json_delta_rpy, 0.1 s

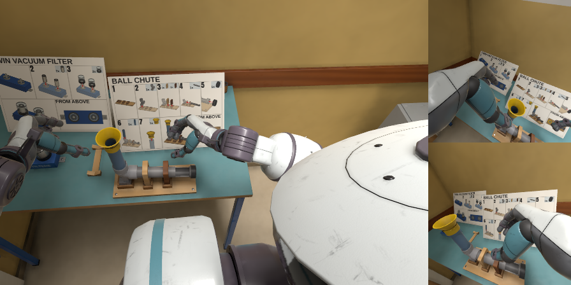R 503 190 1038, 1 68 -73, 100 4 5, 52, tips 22 22 153, 30 94 155, 6 94 154. L 442 450 1186, 43 -50 -75, -77 -63 -3, 68, tips 21 2 153, 21 -118 155, 9 -54 93. Base. Camera -41 171 1803, 57 -11 -81, -12 -99 5

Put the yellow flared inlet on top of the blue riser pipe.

{"left": {"grip": 0.56}}
